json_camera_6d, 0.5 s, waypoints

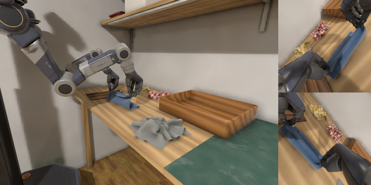R -44 8 808, -10 99 14, 56 -6 83, 0, tips 15 42 124, 21 51 126, 4 49 125, -12 47 122, -28 49 109. L -178 -22 967, -16 97 20, -92 -7 -39, 0, tips 15 -37 126, 23 -51 125, 8 -49 126, -10 -43 56, -22 -42 51. Base. Camera 1070, 1 -96 -27
{"right": {"position": [-0.044, 0.008, 0.808], "rotation": [-0.825, -0.155, 0.543, 0.556, -0.059, 0.829], "gripper": 0.000, "thumb": [0.015, 0.042, 0.124], "index": [0.021, 0.051, 0.126], "middle": [0.004, 0.049, 0.125], "ring": [-0.012, 0.047, 0.122], "little": [-0.028, 0.049, 0.109]}, "left": {"position": [-0.178, -0.022, 0.967], "rotation": [0.367, 0.242, -0.898, -0.917, -0.068, -0.393], "gripper": 0.000, "thumb": [0.015, -0.037, 0.126], "index": [0.023, -0.051, 0.125], "middle": [0.008, -0.049, 0.126], "ring": [-0.010, -0.043, 0.056], "little": [-0.022, -0.042, 0.051]}, "base": [0.000, 0.000, 0.000]}

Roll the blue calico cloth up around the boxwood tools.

{"right": {"position": [-0.020, 0.019, 0.829], "rotation": [-0.809, -0.160, 0.565, 0.573, -0.003, 0.820], "gripper": 0.000, "thumb": [0.017, 0.059, 0.117], "index": [0.020, 0.039, 0.121], "middle": [0.005, 0.045, 0.123], "ring": [-0.012, 0.048, 0.122], "little": [-0.028, 0.050, 0.109]}, "left": {"position": [-0.158, -0.012, 0.984], "rotation": [0.367, 0.246, -0.897, -0.908, -0.115, -0.403], "gripper": 0.000, "thumb": [0.017, -0.061, 0.117], "index": [0.021, -0.042, 0.122], "middle": [0.006, -0.039, 0.121], "ring": [-0.010, -0.043, 0.056], "little": [-0.022, -0.042, 0.051]}, "base": [0.000, 0.000, 0.000]}
